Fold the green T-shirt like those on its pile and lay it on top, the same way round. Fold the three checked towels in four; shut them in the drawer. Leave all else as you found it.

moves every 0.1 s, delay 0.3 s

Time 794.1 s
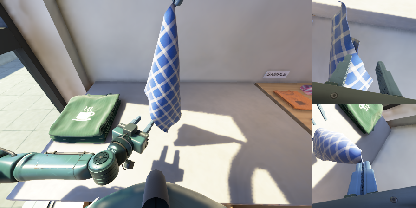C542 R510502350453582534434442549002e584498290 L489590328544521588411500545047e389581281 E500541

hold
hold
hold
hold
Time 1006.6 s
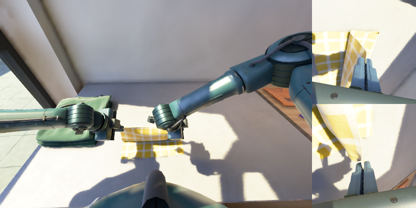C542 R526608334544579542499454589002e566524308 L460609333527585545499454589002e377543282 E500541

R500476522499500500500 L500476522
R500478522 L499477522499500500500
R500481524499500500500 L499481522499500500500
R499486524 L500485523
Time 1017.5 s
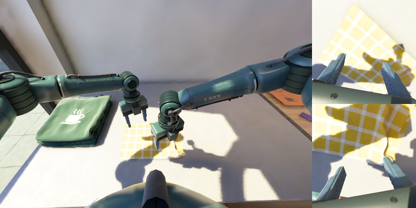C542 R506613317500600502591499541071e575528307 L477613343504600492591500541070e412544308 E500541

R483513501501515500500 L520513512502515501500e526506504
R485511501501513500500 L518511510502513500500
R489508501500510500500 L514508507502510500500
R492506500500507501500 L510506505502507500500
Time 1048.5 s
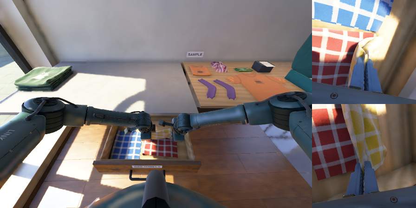C542 R522647347492592538502462592004e585556302 L488647348506592538502462592004e420561308 E500541

R500507479501500500500e503506497 L501508478502500500500
R500506480e501505498 L500506481
R500505482 L500505483
R500503486 L500503487
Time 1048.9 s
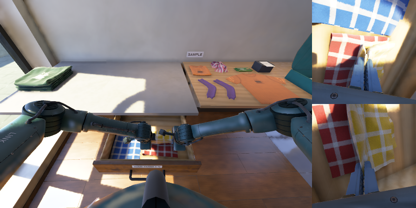C542 R521650338492591540502460592004e587559300 L488650339506591540502460591004e419564307 E500541

R500502491 L500502490
R500501496
R500500498 L500501498
hold
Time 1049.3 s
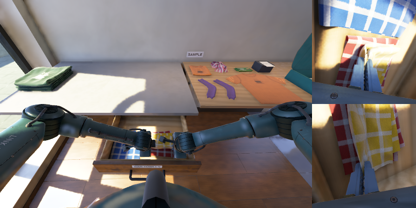C542 R521652332492591540502460591004e588560299 L488652333506591541502459591004e418566306 E500541

hold
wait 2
R500500500501500500500 L500500501
hold
L500500501
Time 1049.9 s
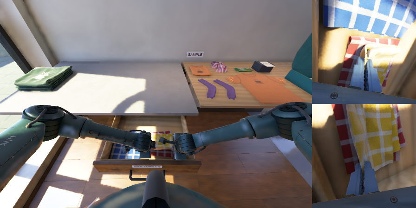C542 R521652332492591540502460592004e589561299 L488652332506591541502459591004e418566306 E500541

hold
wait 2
R500500500500500500514 L500500500500500500515
hold
hold
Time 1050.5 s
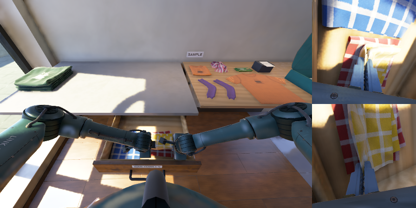C542 R521652332492591541502459591004e589561299 L488652333506591541502459591004e418566306 E500541

hold
hold
hold
hold
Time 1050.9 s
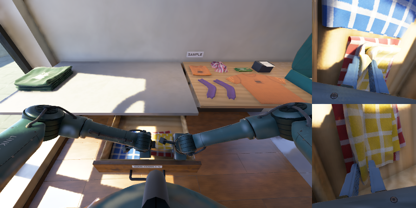C542 R521652332492591541502459591018e589561299 L488652333506591541502459591019e418566306 E500541

R500497497 L499496496
R500493492 L499492491
R500487488 L500487488
R500483486 L500483486
R500479486 L499479486
R501477488 L499478487e497486503
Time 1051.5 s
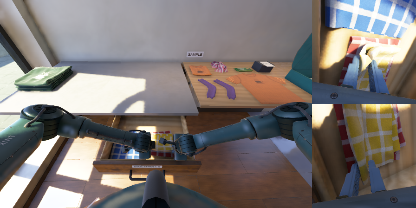C542 R521650330492591541502459591018e590560299 L488650330506591541502459591019e417565306 E500541

R501478490 L499478489e497485503
R502479491499500499500 L499479491e494489501
R503480492 L496479492499500500500e492491499
R504480494 L495480493499500499500e490488499
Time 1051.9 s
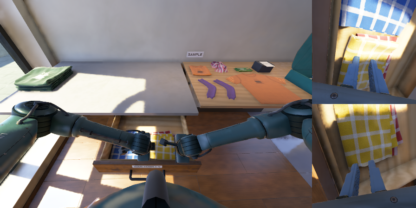C542 R521642325492591541502459591018e593557298 L487642325506591541502459591019e415561306 E500541

R505480494499500500500 L493481494499501499500
R506480494499500500503e508484497 L491481495499501499500
R507481494 L488481494
R509482495 L486481495499500499500
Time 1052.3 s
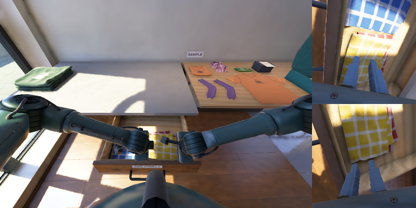C542 R523634321492591540501460592018e595552297 L486633322507591540501460592019e412556307 E500541

R510482495499500500500 L484481495499500499500
R511482496 L483482496500501498503
R512482496 L481482496
R512482497 L479483496499500499500
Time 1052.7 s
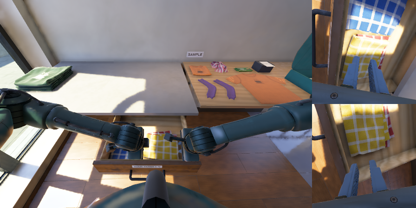C542 R526624318492592539501461592021e601544294 L480624319509592539502461592019e403550304 E500541

R513483497499500500500 L477483497499500499500
R515484498 L476484498
R514486499 L477485499499501499500
R513488499 L479488499e478489480
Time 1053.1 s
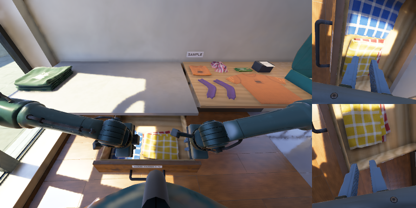C542 R531618317492592539501461592021e606541290 L473618318511592538502461592022e395546299 E500541

R510491499 L483491499
R507494500 L487494500
R504498500499500500500 L494497500
L498499500500500499500
